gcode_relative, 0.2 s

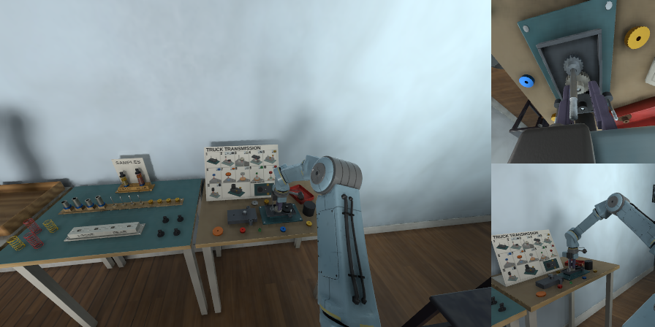R 653 -65 856, 0 0 -100, 100 1 0, 22. Camera 30 174 1488, 86 -10 -51, -11 -99 0

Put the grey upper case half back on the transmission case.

G91 G1 X-2.0 Y-0.2 Z6.0 A0.0 B0.0 C0.0 S25.6
